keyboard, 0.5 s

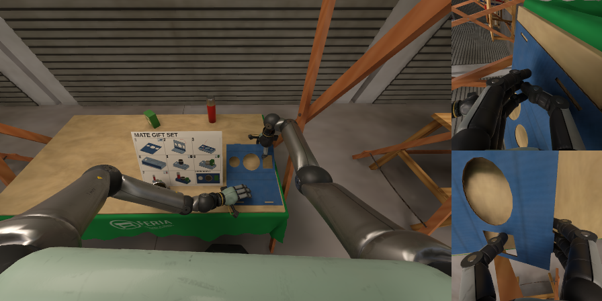R 216 700 546, 1 100 6, 1 -6 100, 67, tips 0 -42 145, 23 42 147, 0 42 147, -23 42 147. L 106 727 296, 83 42 35, -40 91 -15, 0, tips 0 -1 139, 23 -2 146, 0 -12 149, -23 -2 146. Base. Head 2 52. Camera 760, 0 79 61, 100 0 0

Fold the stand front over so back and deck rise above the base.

R> r14 s9 x10 thumb 0 6 0 index 0 -6 0 middle 0 -1 -1 L> thumb 0 -1 0
